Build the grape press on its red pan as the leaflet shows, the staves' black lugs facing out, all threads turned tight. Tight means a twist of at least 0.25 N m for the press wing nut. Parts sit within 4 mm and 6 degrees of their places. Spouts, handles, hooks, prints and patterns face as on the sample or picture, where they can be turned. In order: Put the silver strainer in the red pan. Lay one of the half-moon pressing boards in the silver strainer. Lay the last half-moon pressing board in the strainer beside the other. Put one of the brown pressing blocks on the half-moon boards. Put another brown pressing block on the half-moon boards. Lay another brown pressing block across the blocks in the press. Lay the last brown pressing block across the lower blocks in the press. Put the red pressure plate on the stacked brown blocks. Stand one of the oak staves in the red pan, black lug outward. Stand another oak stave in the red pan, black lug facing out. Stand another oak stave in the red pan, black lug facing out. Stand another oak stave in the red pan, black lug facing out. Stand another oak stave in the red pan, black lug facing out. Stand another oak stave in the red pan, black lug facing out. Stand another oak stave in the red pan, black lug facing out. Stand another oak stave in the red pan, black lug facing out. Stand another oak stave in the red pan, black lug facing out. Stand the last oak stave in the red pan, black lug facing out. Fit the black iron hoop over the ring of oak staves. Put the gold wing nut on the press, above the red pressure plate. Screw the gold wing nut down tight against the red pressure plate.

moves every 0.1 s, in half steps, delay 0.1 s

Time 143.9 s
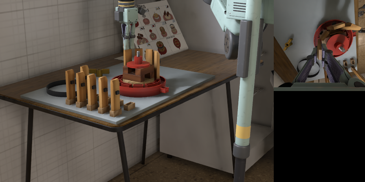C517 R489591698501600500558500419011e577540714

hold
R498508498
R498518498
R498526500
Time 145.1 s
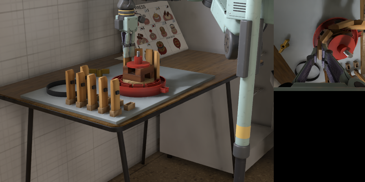C517 R489598698500600499558499419012e577543715

hold
hold
R500496500
R500484500
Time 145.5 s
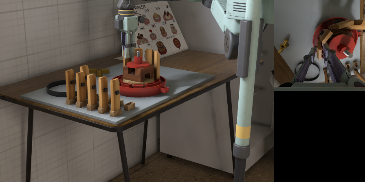C517 R489598698500600499558499419024e577543715

R498464498500500500504
R492438490502498500500
R481424480502496500500
R461442459500492500500
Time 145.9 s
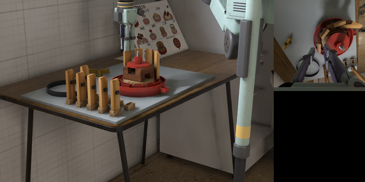C517 R487586696500600499559500419028e575538712

R444472439500486500500
R434500427500484500500e419500478
R430514425500484500500e417510477
R430520427500484500500e417512473
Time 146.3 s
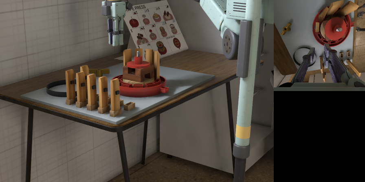C517 R474584682500600499567499426028e559537708

R430522427502484500500e418512467
R432522425502484500500
R434524427500484502500
R438526434500484502500
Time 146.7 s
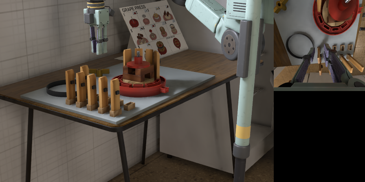C517 R459588666501600500576499435028e542539700

R447528444500488502500
R464524461500492502500
R481518480500496502500
R493510493
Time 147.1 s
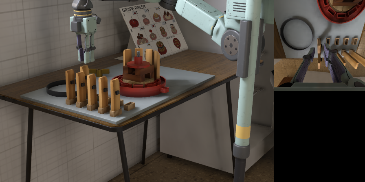C517 R451593658501600500580499440028e533542695

hold
hold
hold
R500512500500498500500
R500526498
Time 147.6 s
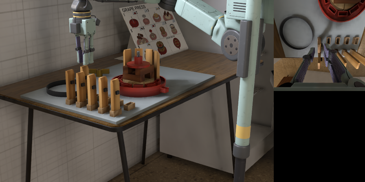C517 R451594657500600500580500440028e533542694

R500540500500498500500
R500542500
R500532500
R500522500500500500472
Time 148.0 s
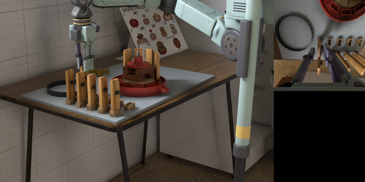C517 R450602657500600500581500441028e532546696

R500512500
R500506500
hold
hold
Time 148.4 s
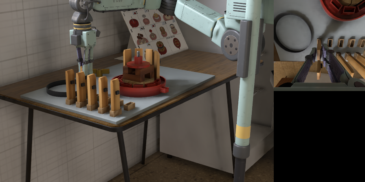C517 R451604657500600500581500441014e532547696

hold
R500480500
R502456500
R506424501
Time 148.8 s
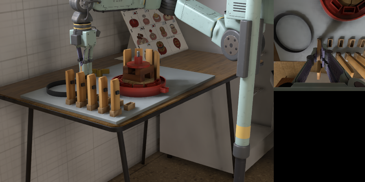C517 R450602657500600500581500441011e532545695

R517408505500498500500
R546412514500494500500
R579438524500490500500e565472536
R596456529500488498500
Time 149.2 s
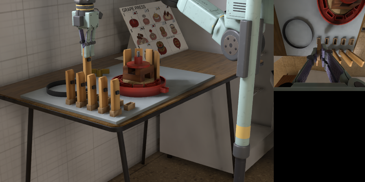C517 R455586658499600500582500443011e537538696

R604464531500486498500
R607468529498486498500
R606468531498486498500
R604468531500486498500e590500532
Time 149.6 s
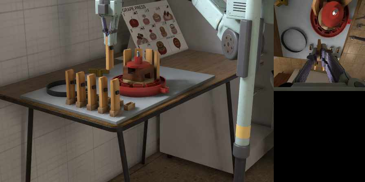C517 R477577665499600500587501451011e556534705

R604470531500486498500
R604478531498486498500
R606490531499486496500
R600520530501486496500e591538526
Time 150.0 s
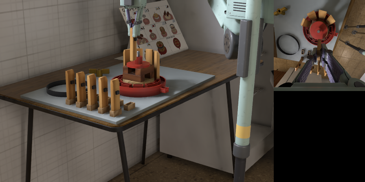C517 R501571672499600500592501461011e582535712

R587552526500488498500
R560578519
R533586510498496498500
R512566502
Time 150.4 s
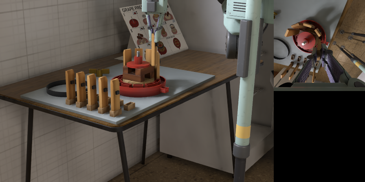C517 R517583677500600500594500467011e595546717

R504542501
R500520500
R500506500
hold
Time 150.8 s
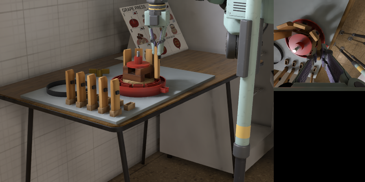C517 R518591677500600500595500468011e596548717

hold
R500508500e495512503
R500520500e497514504
R500526498e501514504
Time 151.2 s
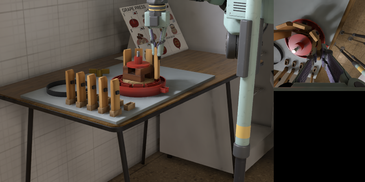C517 R518592677500600500595500468011e596549718

R500526498
R500522500
R500520500
R500512500
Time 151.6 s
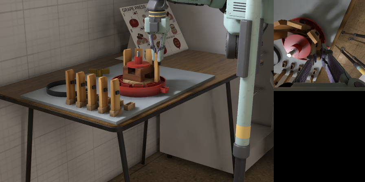C517 R518598676500600500595500468011e596552719

hold
hold
R500500500500500500513
hold
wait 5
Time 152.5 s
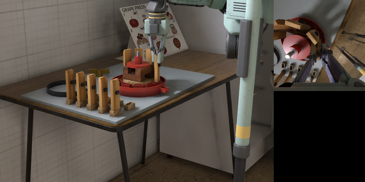C517 R518598676500600500595500468014e596553719

hold
hold
hold
R500490500
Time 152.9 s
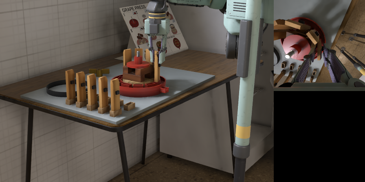C517 R518598676500600500595500468024e596553719

R500472500
R496446497500496500504
R494418491500488500500
R484420473500468500500e461472493
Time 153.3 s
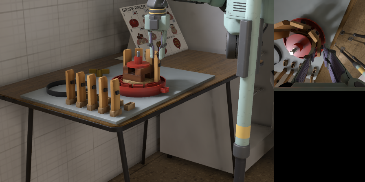C517 R518590676500600500595500470025e595547717

R472442450500438500500e438474493
R461474432500414500500e421474488
R458498426500408500500
R459512424500406500500
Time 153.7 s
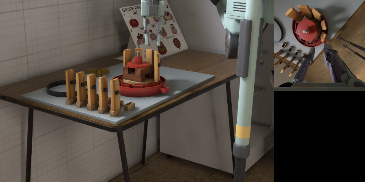C517 R512580667500600500600500509028e584543716

R458516426500408500500
R457516423500406500500e414502481
R459516424498406500500e417498473
R458514426498406502500e413514473
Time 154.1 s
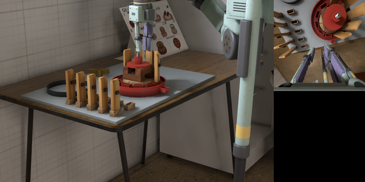C517 R502583649501600501564499576028e559545711

R458516428498408502500e416512467
R456516425500406502500e424498460
R459514424500406502500
R459514424500406502500
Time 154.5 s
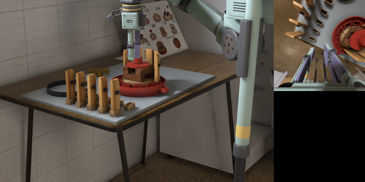C517 R494586635500600500510500600028e546546706

R458518426500408500500e426514450
R460520428498410500500e440500449
R463522435498418500500
R470522450500436502500
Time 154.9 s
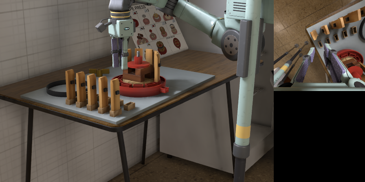C517 R485590617501600500439500579028e527548692

R481522468500458502500
R492516486500480502500
R497508495
hold
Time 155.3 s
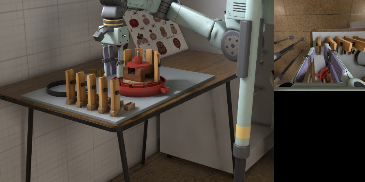C517 R481594611500600501420500560028e523551689

hold
hold
R502512500
R502526500498500500500
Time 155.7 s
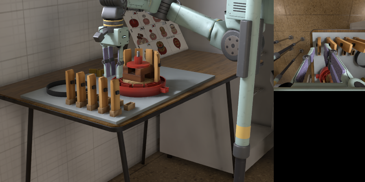C517 R481595611500600500420500560028e523552689

R500538502
R500540502
R500532500
R500522500500502500472
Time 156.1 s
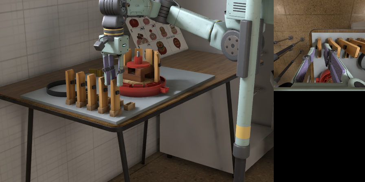C517 R481603611500600500420500560028e523556690

R500512500
R500506500
hold
hold
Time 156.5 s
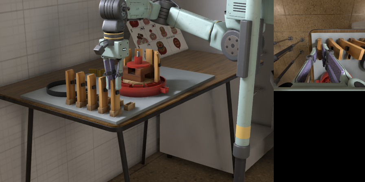C517 R481604611500600500421500561012e523556690

hold
R500482500
R500460500
R499428504500502500500
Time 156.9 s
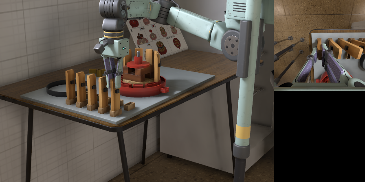C517 R481600611500600500421500561011e523554690

R500412512500512500500
R501422539500540500500
R500448567500570500500
R501470586500588500500
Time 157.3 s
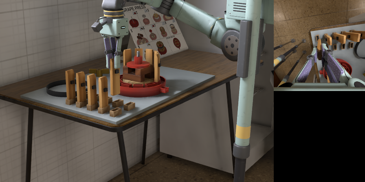C517 R481586617500600499434500575011e526547691

R501482587500592498500e563476544
R501486587500592498500e560480537
R501488587502592500500e563476533
R501486587502592500500
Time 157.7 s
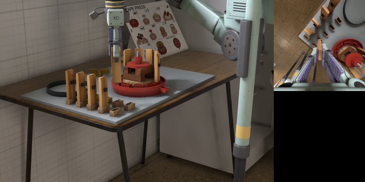C517 R481582636500600499496501600011e540541700

R500486589500594500500
R500486589500592500500
R500486589502594500500e545498520
R501484586502592500500e537506519
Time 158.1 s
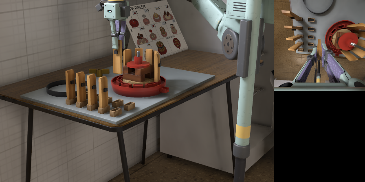C517 R482578657499600500567501574011e556536706

R500486589500594498500
R500486589500592500500e539486509
R500488589502594500500e532504514
R501506586502590500500e528508513
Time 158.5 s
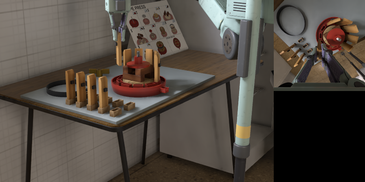C517 R482576676499600500599501515011e564535709

R502526582500586500500
R500552555500560500500
R500568533502534500500
R500560512502512500500
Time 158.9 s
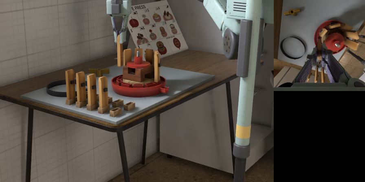C517 R482583688500600500596500471011e568537711

R500540502
R500518498
hold
hold
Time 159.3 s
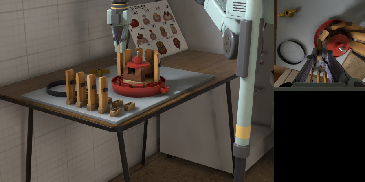C517 R482591689500600501595501468011e569540712

hold
R500500500
R500506500
R500514500
R498522500498502498500
R500526500
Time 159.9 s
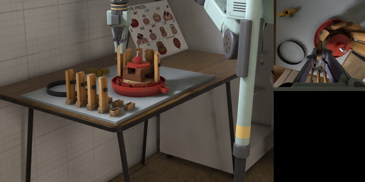C517 R482592689500600501595501468011e569540712

R500526500500500500500
R500522500
R500516500
R500508500
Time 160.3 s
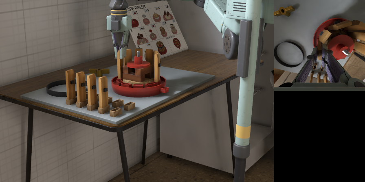C517 R482598689500600500595500468011e568543713

hold
hold
R500500500500500500513
hold
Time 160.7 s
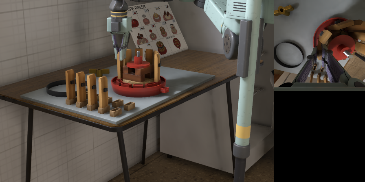C517 R482598689500600500595500468012e569543713

hold
hold
hold
hold
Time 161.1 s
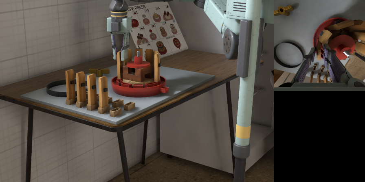C517 R482598689500600500595500468024e569543713

R500490500
R500474500
R499446496500496500504
R498420489500488500500
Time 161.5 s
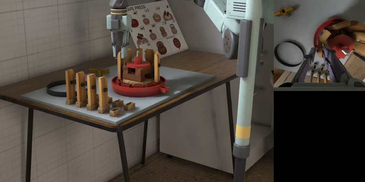C517 R482592689500600500595500469026e568540712

R495420471500468500500e482478485
R491442446500438500500e468494488
R489474427500414500500e457508490
R488500421500408500500e454520494
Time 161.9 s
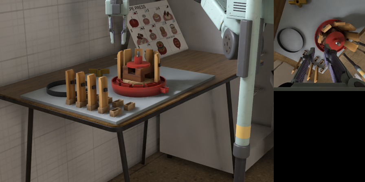C517 R480580679500600500600500508028e563538710

R488512419500404500500e448528493
R488516421500406498500
R488516421500406500500
R488514421498408500500
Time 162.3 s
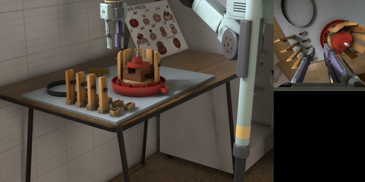C517 R478582663500600501577499564028e555542708

R488514421498408500500
R486516420500406500500
R488516421500408500500e450506471
R488516419500406500500e453498467
